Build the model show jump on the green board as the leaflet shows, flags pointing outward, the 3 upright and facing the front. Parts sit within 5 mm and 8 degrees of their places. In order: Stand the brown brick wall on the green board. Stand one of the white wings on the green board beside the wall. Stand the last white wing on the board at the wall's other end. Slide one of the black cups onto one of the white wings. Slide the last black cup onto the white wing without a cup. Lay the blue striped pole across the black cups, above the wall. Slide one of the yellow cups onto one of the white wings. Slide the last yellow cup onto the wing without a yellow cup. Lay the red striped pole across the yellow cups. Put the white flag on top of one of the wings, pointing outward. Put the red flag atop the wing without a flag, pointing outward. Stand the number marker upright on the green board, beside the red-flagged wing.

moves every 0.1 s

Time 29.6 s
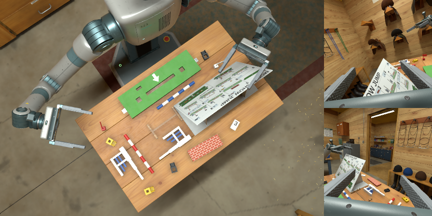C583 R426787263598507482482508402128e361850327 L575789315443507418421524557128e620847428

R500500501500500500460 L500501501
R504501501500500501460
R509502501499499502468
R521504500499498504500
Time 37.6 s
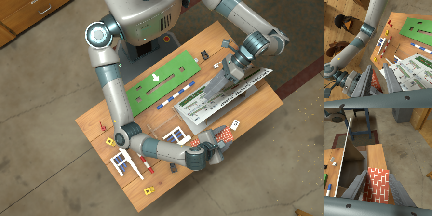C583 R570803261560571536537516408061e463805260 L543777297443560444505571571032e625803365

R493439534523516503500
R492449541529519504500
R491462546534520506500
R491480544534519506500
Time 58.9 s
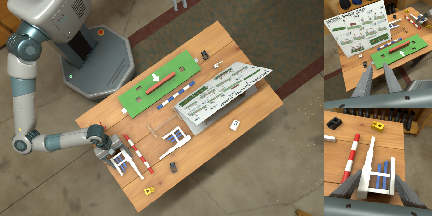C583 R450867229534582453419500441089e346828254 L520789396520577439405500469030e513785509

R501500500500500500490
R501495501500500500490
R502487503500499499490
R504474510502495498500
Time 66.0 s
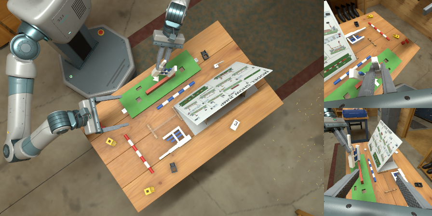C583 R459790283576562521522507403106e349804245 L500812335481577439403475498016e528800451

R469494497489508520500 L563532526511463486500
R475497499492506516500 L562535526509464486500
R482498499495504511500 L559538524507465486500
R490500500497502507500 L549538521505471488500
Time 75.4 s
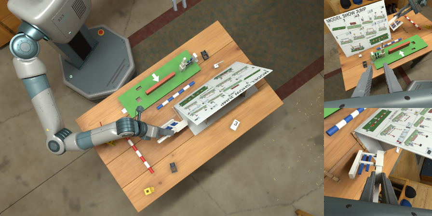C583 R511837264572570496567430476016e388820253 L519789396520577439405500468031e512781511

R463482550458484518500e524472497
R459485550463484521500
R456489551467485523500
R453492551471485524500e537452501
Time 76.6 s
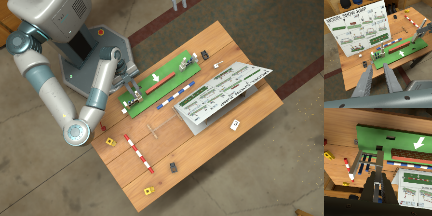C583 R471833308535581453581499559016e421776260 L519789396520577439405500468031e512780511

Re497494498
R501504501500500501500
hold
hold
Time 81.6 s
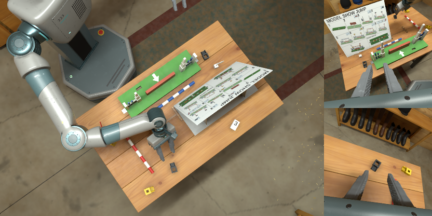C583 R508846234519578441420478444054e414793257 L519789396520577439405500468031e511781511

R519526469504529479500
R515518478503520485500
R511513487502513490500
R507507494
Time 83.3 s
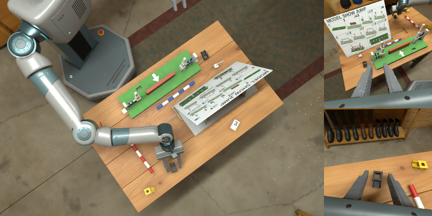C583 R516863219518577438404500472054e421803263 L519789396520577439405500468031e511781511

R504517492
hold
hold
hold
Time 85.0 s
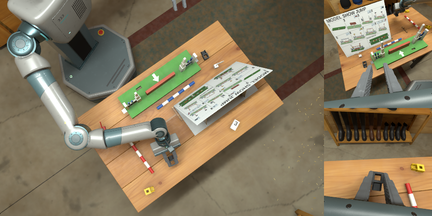C583 R514852229528576441410501457029e412799257 L519789396520577439405500468031e511781511

R489469563500477501500e469484481
R490471565501476501500
R491472565501476501500
R492472566501475501500
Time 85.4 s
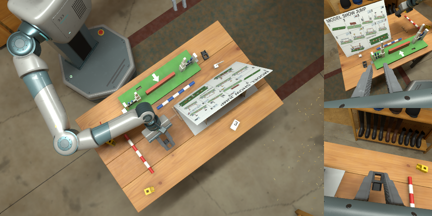C583 R510842247541576449422500437029e404794252 L519789396520577439405500468031e511781511

R494473567500474501500
R496472568500474501500
R499473569500473501500e493483495
R501473570501473500500
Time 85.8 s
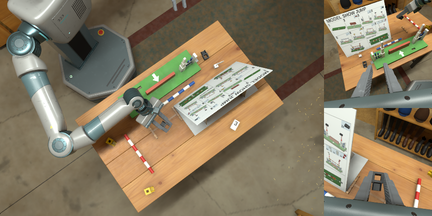C583 R507832269554576463444499417029e402790250 L519789396520577439405500468031e511781511

R504474571501472500500
R507475572501471500500
R511476571500470501500
R514477571500469501500e516486507
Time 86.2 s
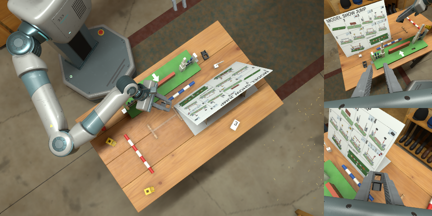C583 R508822296563576485477499403029e405785251 L519789396520577439405500468031e511781511

R517478571500469500500e519487509
R520479570501469500500e523487512
R523481569501469500500e525488513
R526482569501469500500e529491516
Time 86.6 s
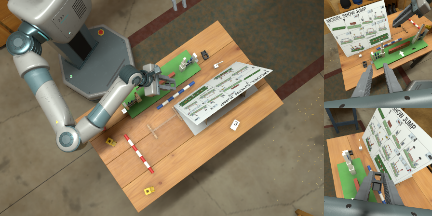C583 R514814320564577508513499401029e415780256 L519789396520577439405500468031e512781511

R527484567500469500500
R528488564500470500500
R526495556500473499500
R522505545500478499500
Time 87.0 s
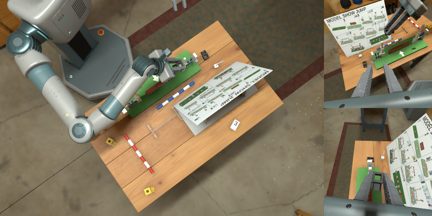C583 R523810341557577529547499412029e427778265 L519789396520577439405500468031e511781511

R515512532501485499500
R509515518500491500500
R505512509
R503508503500498500500
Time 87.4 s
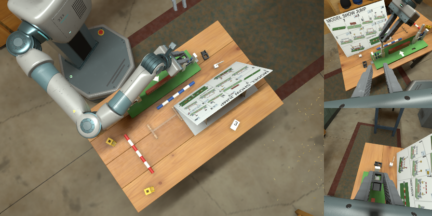C583 R526813349553576537558499419029e432782269 L519789396520577439405500468031e512781511

hold
hold
hold
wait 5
R504505501500500501500
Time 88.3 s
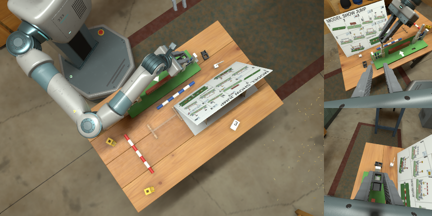C583 R527814350552576538559499419029e432782269 L519789396520577439405500468031e511781511

R505508501500501502500
R505513501
R503516501
R502521500
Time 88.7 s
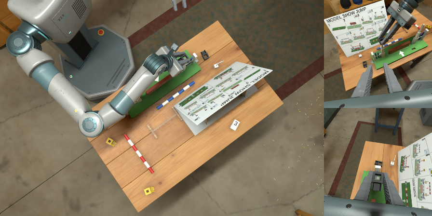C583 R527818350551577538559500419029e433784270 L519789396520577439405500468031e511781511

R501525500
R502527500
R501527501
R502523500
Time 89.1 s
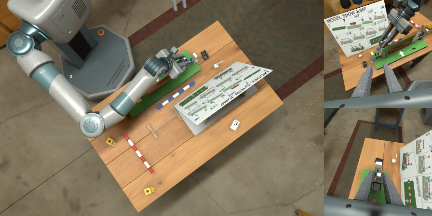C583 R527826350552577538559500419029e432789270 L519789396520577439405500468031e511781511

R501518500
hold
hold
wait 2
R502503500
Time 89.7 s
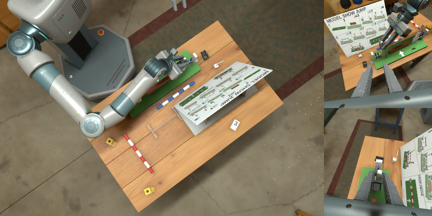C583 R527829350552577538559500419029e432792270 L519789396520577439405500468031e511781511

R502505500499499500500
R502508500
R502508500
R501509501
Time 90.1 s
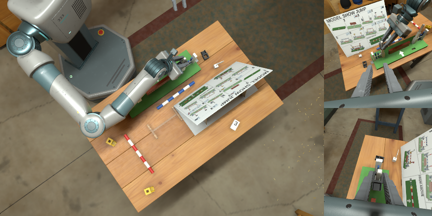C583 R528831350551577537559499419029e432792270 L519789396520577439405500468031e511781511

R501509501
R501509501
R502509500
R502509500e495502496
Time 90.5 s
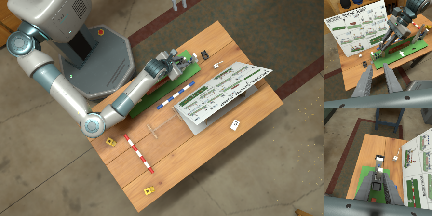C583 R527833350551577537559500419029e432794270 L519789396520577439405500468031e511781511

R502509500e495502496
R501508500e495502496
R501508500e495502496
R501508500
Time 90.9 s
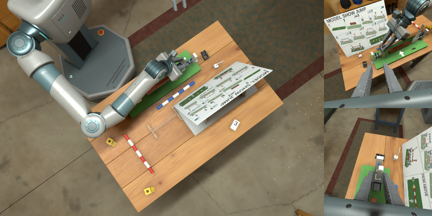C583 R527836350551577537559499419029e431795270 L519789396520577439405500468031e511780511

R502509500
R502509500
R502509500
R501509501
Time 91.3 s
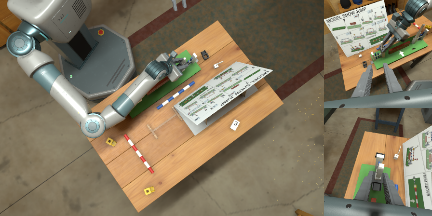C583 R528838350551577537559499419029e431796270 L519789396520577439405500468031e511780511

R501509501
R501509501
R501508500
R502508500
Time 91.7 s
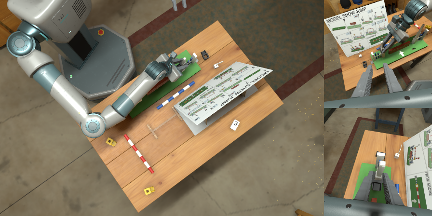C583 R527841350551577537559500419029e431798270 L519789396520577439405500468031e511780511

R502508500
R502509500
R501509500
R501509500
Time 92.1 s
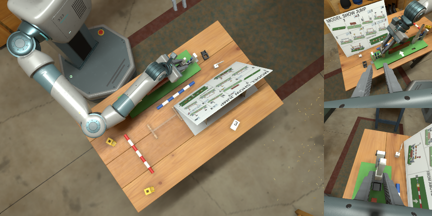C583 R528843350551577537559500419029e431799270 L519789396520577439405500468031e511780511

R501509500
R501508500
hold
hold
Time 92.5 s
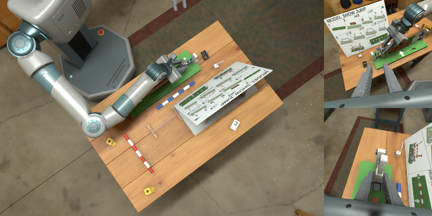C583 R527845350551577537559500419029e430800270 L519789396520577439405500468031e511780511

hold
R502502501500500500515 L502502500500500500523
hold
hold
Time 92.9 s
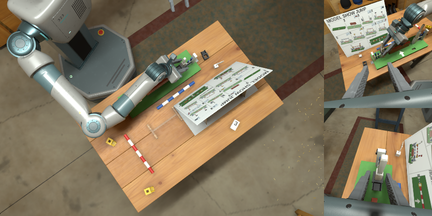C583 R528846350551577538559500419044e430801270 L519789396520577439405500468055e511780511

L502501501
R500499499 L503503500
R498495498 L506507499
R494488495 L511515495
R488478490500501501500 L518526491500499500500
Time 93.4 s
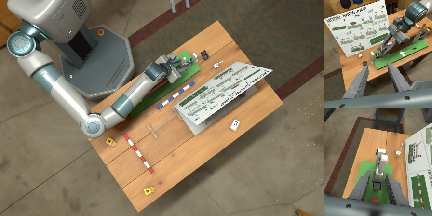C583 R527844349552577537559499419044e430800270 L521790395520577439405500468054e512781511

R481469484500502501500 L526536486500498500500
R473462477500503501500 L532546482500497500500
R467460471500505500500 L535552480500496500500
R462462467500506500500e457475467 L536556480500496499500
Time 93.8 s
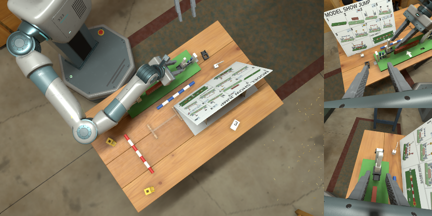C583 R518832342553577536556500417044e423793262 L530804390522577440406499465054e513788508

R460464466500507500500e453475467 L536558480500496499500
R459466464500508501500 L535559481500496499500
R459467464500508501500 L534560482500496500500
R458468463500508501500 L534560482500496500500
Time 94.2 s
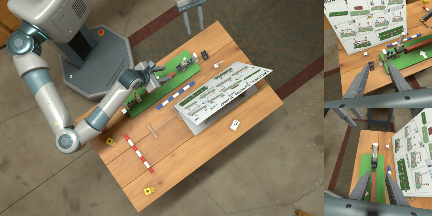C583 R504819330556577531549499413044e409785253 L541823383525577441408500461054e514797504

R458469463500508500500 L533560483e504525482
R457470463500508500500 L531559484500497499500
R457471462500509501500 L528554486500497499500
R456472462500509501500 L523546488500497499500
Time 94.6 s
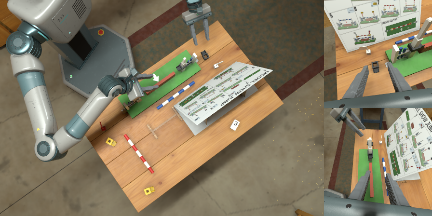C583 R491810319559577526541499409044e391779246 L550840378526577442409500459054e515806498

R456473462500509501500e436484486 L519537491
R456475461500508500500e432485489 L513526493
R455476460500509500500 L509517496
R455477460500509500500
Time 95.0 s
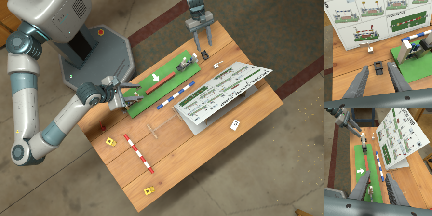C583 R474799304562576519530499405044e371774242 L556852374528577442410500457054e515810495

R455478461500509501500 L503505500500499500500
R457480462500508501500
R460482465500508501500
R466486470500507501500
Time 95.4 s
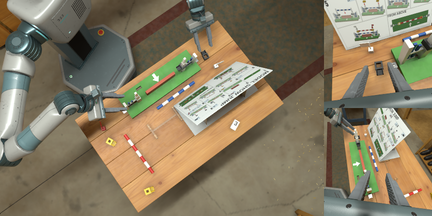C583 R458792291563576513520499402044e351772242 L556853374528577442410501456054e515811495

R474489477500505501500
R483493484500504500500
R490496490
hold
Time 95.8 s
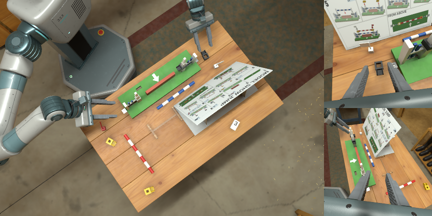C583 R451789284564576509515500401044e341772243 L556853374528577442410501456054e515811495

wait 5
R502500500
hold
hold
hold
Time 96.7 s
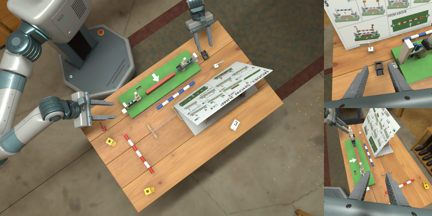C583 R450788283564576509514500401044e341772243 L556853374528577443410501456054e515811495

L503508497
R502501501 L504514494
L506522490500499501500
L507526488499498501500
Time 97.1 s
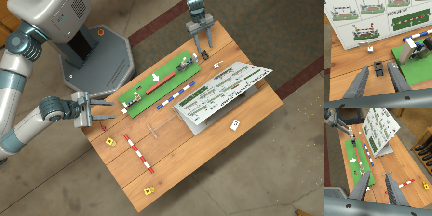C583 R450788283564576509514500401044e341771243 L557856373528577443410500456054e515813493

L508529486
L507528487
L507523489
L505517492
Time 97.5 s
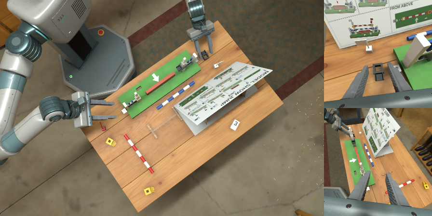C583 R450788283564576509514500401044e341771243 L559865368529577442411499455054e515818488

L503511496
hold
L502503500
hold
hold
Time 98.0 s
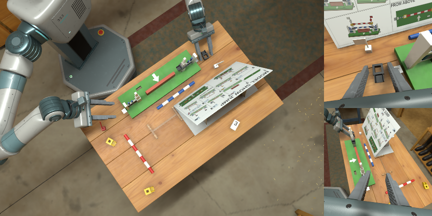C583 R450788283564576509514500401044e341771243 L560867367529576442411499455054e515819487

L501501500500500500460
L501502500500500500460
L501502500500500500460
L502502501500500500471
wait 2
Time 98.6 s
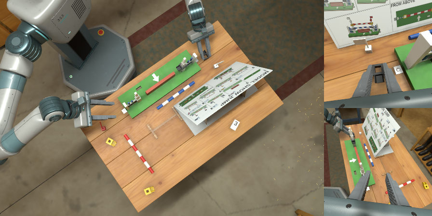C583 R450788283564576509514500401044e341771243 L560867367529576442411500455029e515819487

L501499500
L501493500
L501481500
L502467500
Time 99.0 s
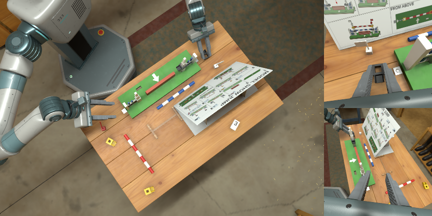C583 R450788283564576509514500401044e341772243 L560863367529576442411500455029e516818487

L502453500e511476497
L501441500
L501435500
L501432500
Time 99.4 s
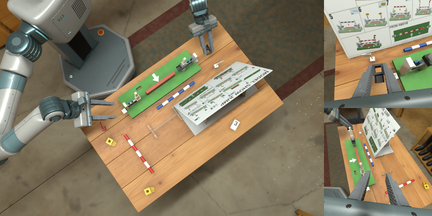C583 R450788283564576509514500401044e341772243 L560843367529576442411500455029e519810487

L501431500
L500431499
L494433495500503500500
L485437489500507500500
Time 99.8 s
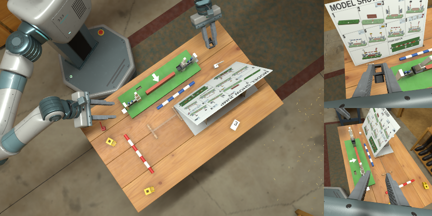C583 R450788283564576509514500401044e341772243 L559822366529576442411500455029e523800484

L472447480500513500500
L459461470500519501500
L449475463500524501500e511484464
Re490498502 L443484459500526501500e510491462
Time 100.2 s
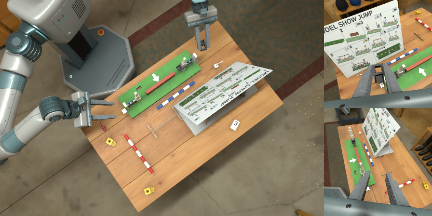C583 R450788283564576509514499401044e341772243 L544806356515577438403500476029e526794476

L441490459500527500500e509492457
L440493459500528500500
L440495459500528500500
L440496459500528501500
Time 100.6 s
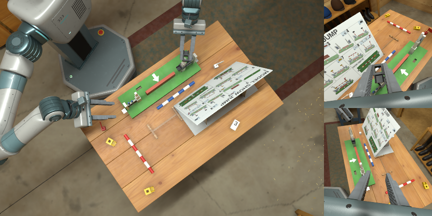C583 R450788283564576509514500401044e341771243 L524803342495577436400500508029e529792463

L439498460500527501500
L440500460499527501500
L439502461499527500500
L440504461499528500500
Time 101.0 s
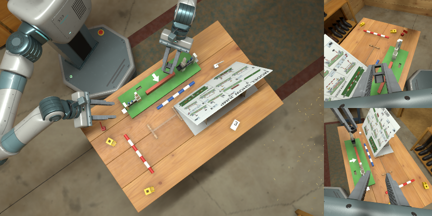C583 R450788283564576509514500401044e341771243 L503803328475577441408500539029e529793445

L440505462500528500500
L441506462500527500500
L442509463500526500500
L445512465499525501500
